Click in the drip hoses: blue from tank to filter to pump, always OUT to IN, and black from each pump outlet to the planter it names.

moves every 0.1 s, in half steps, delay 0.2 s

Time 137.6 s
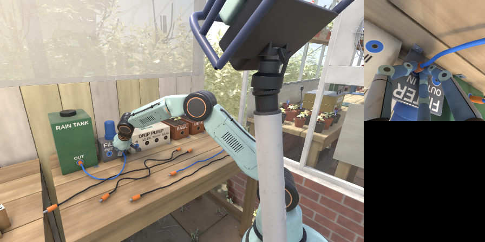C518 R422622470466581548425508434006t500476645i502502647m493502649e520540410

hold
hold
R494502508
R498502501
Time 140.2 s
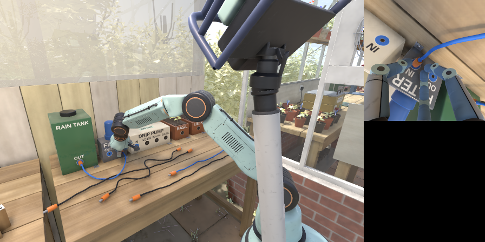C518 R424615463472581552425515436019t500464646i507504647m493504647e521537405

R580476464459534523500
R584492477453538525500
R579498481453538523500
R575500485452540518500
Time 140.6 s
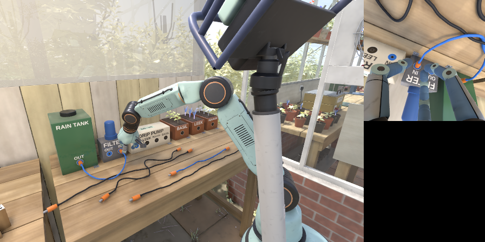C518 R437608454468587539414491451019t500464646i507504647m493504647e533527403

R572502488451540517500
R570504489449540515500
R567504489450540512500
R566504490451540508500
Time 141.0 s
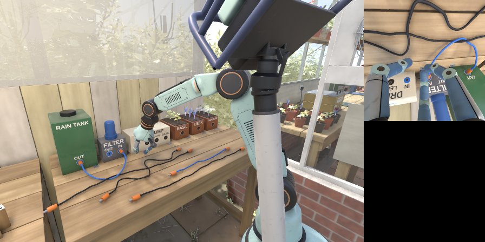C518 R453609451464592517407466486019t500464646i507504647m493504647e546519402

R566506490451540505500
R567506489452540503500
R572506488449540500500
R576508486448540498500
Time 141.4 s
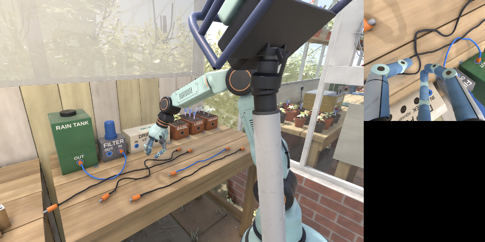C518 R468610448460592495412463528019t500464646i507504647m493504647e555516402

R577512485449536497500
R582524484451534493500
R580538485455532491500
R552548492471520494500
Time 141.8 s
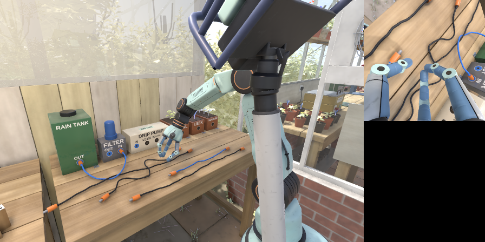C518 R487612443456585470427486567019t500464646i507504647m493504647e560514402

R521552497486508496500
R504540499
R500524500
R500510500
